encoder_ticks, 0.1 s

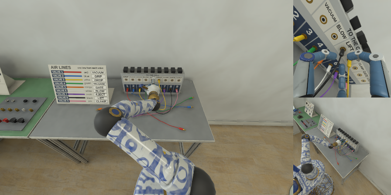R joints -65 66 -61 119 10 -45 112, 683 106 1015, 98 -2 -22, 9 -87 48, 29, tips 0 -23 133, 19 11 133, -19 11 133. Torso joints 572. Base. Head 0 48. Camera 20 151 1595, 67 0 -74, 0 -100 0
1308,2799,1351,3401,2156,1534,3326,29,0,-23,133,19,11,133,-19,11,133,572,0,0,2048,2048,2593

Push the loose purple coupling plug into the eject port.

1243,2739,1313,3476,2128,1538,3308,27,0,-21,133,19,12,133,-19,11,133,571,0,0,2048,2048,2593
